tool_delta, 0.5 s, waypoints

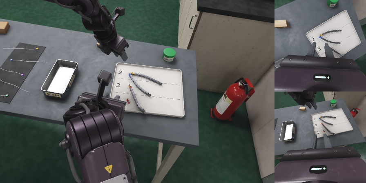R -36 494 345, 18 63 75, 97 0 -23, 22. L -19 543 579, 34 90 25, 75 -10 -65, 30. Camera 688, 6 80 60, 100 -8 0

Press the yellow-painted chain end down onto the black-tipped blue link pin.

done
